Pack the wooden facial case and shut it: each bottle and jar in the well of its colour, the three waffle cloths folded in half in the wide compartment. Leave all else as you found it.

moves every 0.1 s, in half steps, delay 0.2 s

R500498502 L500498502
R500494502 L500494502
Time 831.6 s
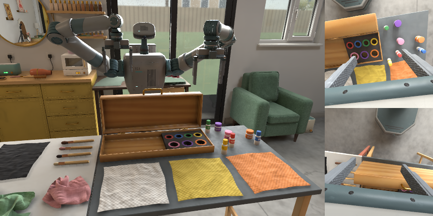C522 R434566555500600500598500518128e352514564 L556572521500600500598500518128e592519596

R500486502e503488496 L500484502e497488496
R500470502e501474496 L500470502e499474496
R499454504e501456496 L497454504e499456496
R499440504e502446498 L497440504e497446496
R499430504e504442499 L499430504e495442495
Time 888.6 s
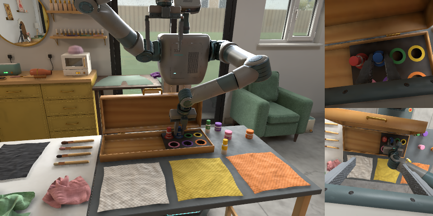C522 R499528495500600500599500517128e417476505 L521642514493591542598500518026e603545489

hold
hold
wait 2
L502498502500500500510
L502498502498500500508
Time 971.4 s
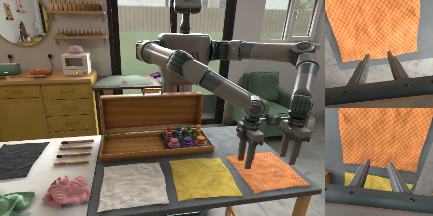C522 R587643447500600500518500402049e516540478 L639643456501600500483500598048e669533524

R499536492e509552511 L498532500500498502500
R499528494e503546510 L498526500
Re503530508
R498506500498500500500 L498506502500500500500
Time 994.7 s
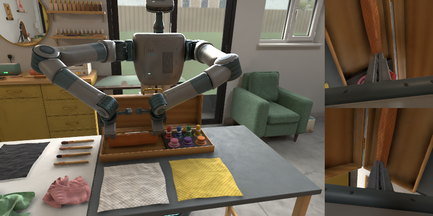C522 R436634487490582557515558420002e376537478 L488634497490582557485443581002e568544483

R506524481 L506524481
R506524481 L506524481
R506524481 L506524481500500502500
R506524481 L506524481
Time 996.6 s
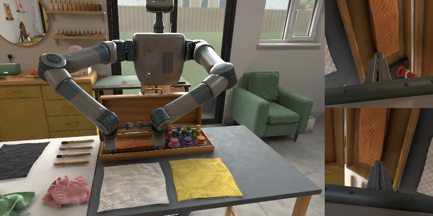C522 R438646477490582557515557419002e383545474 L490646487490582557486443581002e565553483

hold
hold
hold
hold
R502498502500500500514 L502498502500500500514
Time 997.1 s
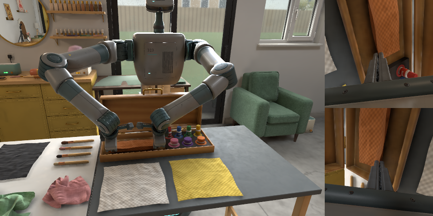C522 R439646477490582557515557419002e384544474 L490646487490582556486443581002e565553484

hold
hold
hold
hold
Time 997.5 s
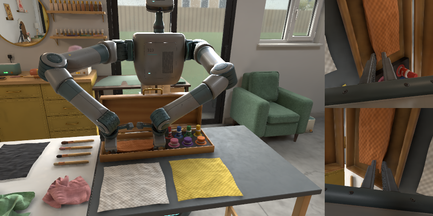C522 R439646477490582557515558420016e384544474 L490646487490582557485442581016e565553484

hold
R502494500 L502496500
R502490496 L502492498
R503486492 L503486492
R503482490 L503482490
R504478486 L504478486
R504472484 L504472484
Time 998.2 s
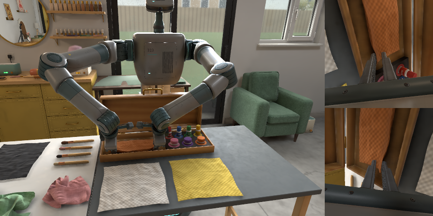C522 R439645477490582557515557420016e384544474 L490645486490582557486442581016e565553483

R504466482 L506466481
R504460480 L507460479
R507454477 L507454479
R507448477498500500504 L507448477498500500504
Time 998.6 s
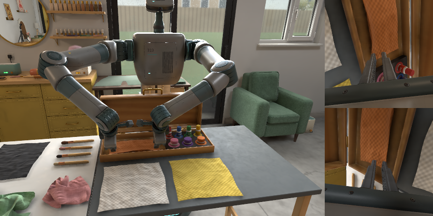C522 R439641474490582557515558420016e384542473 L491641483490582557485443581016e565551483

R507442475492500499500 L507444477492500499500
R507440477486500498510e491456505 L507440475486500498506
R505440478478500497500e483450510 L507442479478500495500e508432497
R504446482474500497507e476450515 L504446482474500495507e508426499
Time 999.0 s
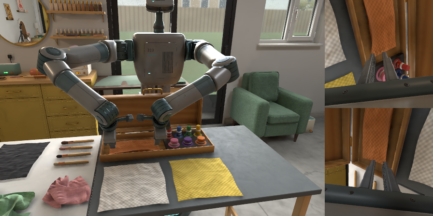C522 R440633469490583555515556418027e384538473 L491633478490583555485444582027e566546483

R504452486470500494500 L504452486470500494500
R503460490470500494507 L503460490470500494506
R503470494472500495500 L503470494472500495500
R502476496476500497500 L502478498476502497500
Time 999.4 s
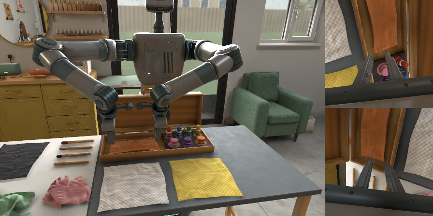C522 R441625466492590542516543411041e380529476 L492625475492590543484457589040e568534483

R502486498484500498500 L502486500484502498500
hold
hold
hold
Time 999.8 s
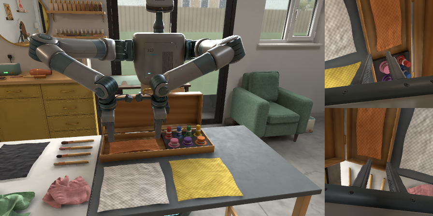C522 R441621465494595531517531407040e375525479 L492621475494595531484469594039e569525483

R506496501498500500500 L506498499498498500503
R512496499496500500503 L512496497494498499500
R521494496492500499500 L521494494492500499500
R529494493490500499500 L529492491490500499500
